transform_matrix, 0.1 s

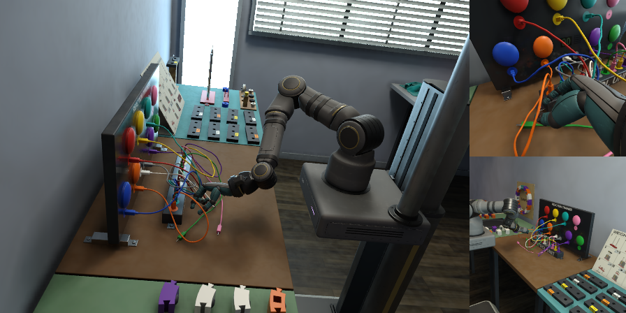R 504 83 84, 54 54 -64, 71 -71 0, 9, tips 13 24 105, 13 55 105, 5 36 62. Base. Camera 488 941 734, -7 -88 -48, -99 2 12
matrix: 0.454 0.706 0.543 0.504 0.454 -0.708 0.541 0.083 0.767 0.001 -0.642 0.084; gripper: 0.009; thumb: 0.013 0.024 0.105; index: 0.013 0.055 0.105; middle: 0.005 0.036 0.062
base: 0.000 0.000 0.000

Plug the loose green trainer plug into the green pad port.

matrix: 0.453 0.707 0.543 0.504 0.454 -0.707 0.542 0.081 0.767 0.001 -0.642 0.046; thumb: 0.013 0.023 0.105; middle: 0.005 0.036 0.061
